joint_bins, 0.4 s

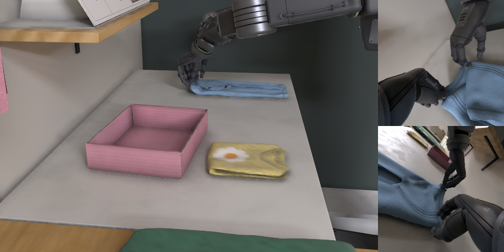R joints 72 30 -86 53 119 -55 -68, 626 -138 28, 2 7 -100, 25 97 7, 26, tips 13 20 104, 18 59 105, 4 59 105, -10 59 103, -23 61 92. L joints 80 17 -100 77 51 -49 64, 618 -16 43, 0 -9 -100, -97 26 -2, 0, tips 13 -42 103, 19 -44 106, 3 -43 107, -11 -39 102, -23 -39 92. Torso joints 694. Base. Camera 195 1299 429, 29 -88 -37, -95 -31 -1

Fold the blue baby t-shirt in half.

123 122 132 115 130 123 115 82 128 128 128 128 128 128 128 128 128 128 128 128 128 128 128 128 128 128 128 128 128 128 0 128 128 128 128 128 128 128 128 128 128 128 128 128 128 128 128 128 128 128
